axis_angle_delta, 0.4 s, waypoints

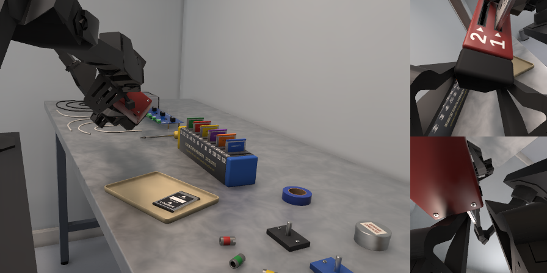R 354 146 202, 1 96 -28, -70 -19 -68, 22. L 427 190 142, 25 -97 -3, -69 -16 -70, 48. Camera 158 -710 326, 45 85 -25, 89 -45 6

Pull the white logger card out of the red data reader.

right position: 0.7 -0.2 -0.7; rotation: -0.65 -0.01 -0.76 10.7; gripper: 2.2
left position: -0.1 0.0 -0.1; rotation: 0.65 0.24 -0.72 0.3; gripper: 3.8
